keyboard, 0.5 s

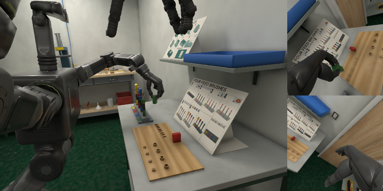R 8 -34 286, 0 100 0, 98 0 21, 96, tips 15 -12 123, 21 106 124, 4 106 125, -13 107 122, -28 104 102. L 46 255 843, 0 100 0, -92 0 38, 12, tips 14 -33 124, 24 -59 125, 5 -61 125, -10 -43 56, -22 -42 50. Base. Camera 462, -2 28 96, 100 7 0

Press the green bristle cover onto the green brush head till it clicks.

L> a37 r35 w73 q20 x12
